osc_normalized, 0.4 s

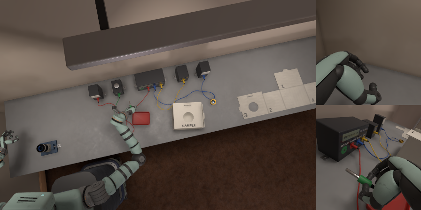R 561 -487 85, 44 4 -90, 7 -100 -1, 1, tips 15 29 90, 15 48 92, 6 37 53. L 525 253 216, 45 -65 -62, -82 -57 0, 16, tips 14 -20 90, 14 -59 92, 6 -36 62. Base. Camera 265 -614 1510, 19 -4 -98, -22 -98 0

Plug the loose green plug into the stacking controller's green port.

[0.039, -0.140, 0.006, -0.009, 0.004, -0.142, 1.00, 0.000, 0.000, 0.000, 0.000, 0.000, 0.000, 0.000, 0.000, 0.000, 0.000, 0.000, 0.000, 0.000, 0.000, 0.000, 0.61, 0.000, 0.000, 0.000, 0.000, 0.000, 0.000, 0.000, 0.000, 0.000, 0.000, 0.000, 0.000]
